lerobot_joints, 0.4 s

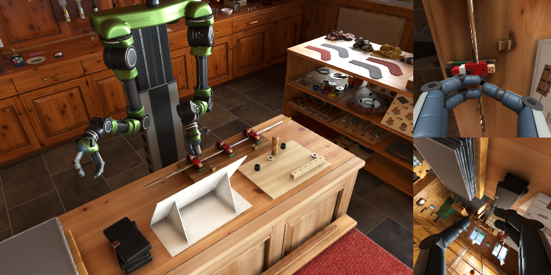R joints 50 -10 136 0 -38 -144, 434 -557 1146, 77 -32 -55, -9 80 -60, 41, tips 0 -30 145, 12 29 147, -12 29 147. L joints -46 3 118 -23 -87 -149, 408 -60 976, 0 0 -100, 99 -16 0, 0, tips 0 8 129, 12 -11 131, -12 -7 130. Torso joints 690. Base. Camera 1503 -664 1967, -69 43 -58, 56 83 -6
{"right_j1.pos": 49.9, "right_j2.pos": -10.2, "right_j3.pos": 136.3, "right_j4.pos": 0.5, "right_j5.pos": -38.1, "right_j6.pos": -144.5, "right_grip.pos": 33, "right_thumb_x.pos": 0.0, "right_thumb_y.pos": -29.8, "right_thumb_z.pos": 145.4, "right_index_x.pos": 11.5, "right_index_y.pos": 28.7, "right_index_z.pos": 146.5, "right_middle_x.pos": -11.5, "right_middle_y.pos": 28.6, "right_middle_z.pos": 146.6, "left_j1.pos": -46.2, "left_j2.pos": 2.9, "left_j3.pos": 117.6, "left_j4.pos": -22.6, "left_j5.pos": -86.8, "left_j6.pos": -148.8, "left_grip.pos": 0, "left_thumb_x.pos": 0.0, "left_thumb_y.pos": 8.1, "left_thumb_z.pos": 129.3, "left_index_x.pos": 11.5, "left_index_y.pos": -10.8, "left_index_z.pos": 131.0, "left_middle_x.pos": -11.5, "left_middle_y.pos": -7.0, "left_middle_z.pos": 130.0, "t1.pos": 689.9, "forward.pos": 0.0, "left.pos": 0.0, "turn_left.pos": 0.0}

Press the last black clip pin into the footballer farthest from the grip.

{"right_j1.pos": 49.9, "right_j2.pos": -10.2, "right_j3.pos": 136.3, "right_j4.pos": 0.5, "right_j5.pos": -38.1, "right_j6.pos": -144.5, "right_grip.pos": 33, "right_thumb_x.pos": 0.0, "right_thumb_y.pos": -30.2, "right_thumb_z.pos": 145.9, "right_index_x.pos": 11.5, "right_index_y.pos": 28.5, "right_index_z.pos": 147.0, "right_middle_x.pos": -11.5, "right_middle_y.pos": 28.4, "right_middle_z.pos": 147.1, "left_j1.pos": -45.3, "left_j2.pos": 2.5, "left_j3.pos": 117.7, "left_j4.pos": -21.3, "left_j5.pos": -86.1, "left_j6.pos": -148.8, "left_grip.pos": 0, "left_thumb_x.pos": 0.0, "left_thumb_y.pos": 6.3, "left_thumb_z.pos": 128.2, "left_index_x.pos": 11.5, "left_index_y.pos": -8.2, "left_index_z.pos": 129.8, "left_middle_x.pos": -11.5, "left_middle_y.pos": -7.7, "left_middle_z.pos": 129.8, "t1.pos": 689.9, "forward.pos": 0.0, "left.pos": -0.2, "turn_left.pos": 0.0}
